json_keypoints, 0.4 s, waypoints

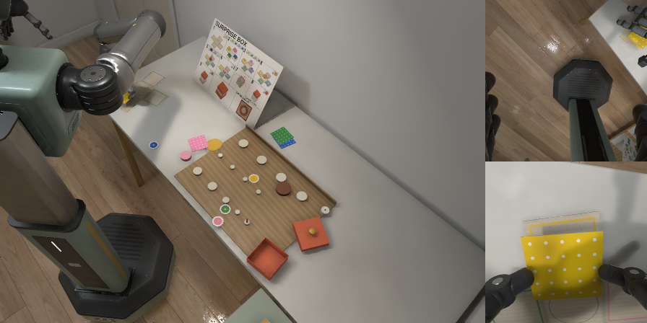R 522 -60 48, -1 0 -100, 52 86 0, 58, tips 0 -39 135, 23 87 141, 0 37 137, -23 87 140. L 449 185 396, 0 0 -100, 0 -100 0, 126, tips 0 76 145, 23 -74 147, 0 -74 147, -23 -74 147. Base. Camera -633 -684 1252, 57 5 -82, 9 -100 1
{"right": {"points": [522.3, -60.6, 168.0, 501.6, -93.5, 48.1, 541.5, -27.1, 48.0], "thumb": [0.0, -38.6, 135.2], "index": [23.0, 86.8, 140.5], "middle": [0.0, 36.6, 136.8], "ring": [-23.0, 87.2, 140.2]}, "left": {"points": [449.1, 184.7, 516.2, 448.8, 111.6, 396.2, 448.8, 257.7, 396.1], "thumb": [0.0, 75.7, 144.9], "index": [23.0, -74.1, 146.5], "middle": [0.0, -74.1, 146.5], "ring": [-23.0, -74.1, 146.5]}, "base": [0.0, 0.0, 0.000]}

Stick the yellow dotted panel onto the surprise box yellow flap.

{"right": {"points": [521.7, -60.9, 156.5, 506.9, -88.3, 36.4, 536.5, -33.2, 36.5], "thumb": [0.0, -35.6, 134.4], "index": [23.0, 90.6, 138.1], "middle": [0.0, 32.6, 135.7], "ring": [-23.0, 89.7, 138.9]}, "left": {"points": [449.4, 184.9, 516.0, 449.0, 111.8, 396.0, 449.0, 257.9, 396.0]}, "base": [0.0, -0.1, 0.000]}
